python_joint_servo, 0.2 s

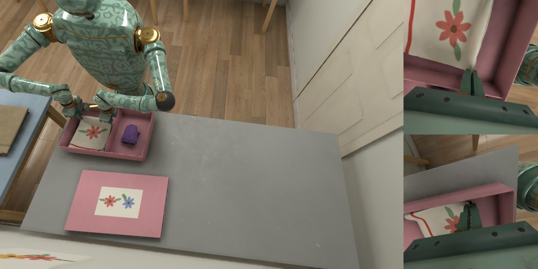R joints 88 37 -97 126 103 -102 32, 374 -122 52, 3 0 -100, -100 -1 -3, 4. L joints 91 28 -100 122 98 -86 32, 375 43 56, 3 -18 -98, -100 -2 -3, 4. Torso joints 278. Base. Camera 881 555 1112, -43 -1 -90, -13 99 5
right.servo_j([1.535, 0.646, -1.697, 2.203, 1.805, -1.778, 0.554])
right.gripper.move(0.004)
left.servo_j([1.588, 0.497, -1.744, 2.127, 1.710, -1.499, 0.550])
left.gripper.move(0.004)
torso.move(0.278)
base.move(0.000, 0.000, 0.000)

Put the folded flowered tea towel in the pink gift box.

right.servo_j([1.472, 0.652, -1.717, 2.234, 1.738, -1.763, 0.582])
right.gripper.move(0.006)
left.servo_j([1.535, 0.498, -1.773, 2.158, 1.638, -1.479, 0.586])
left.gripper.move(0.000)
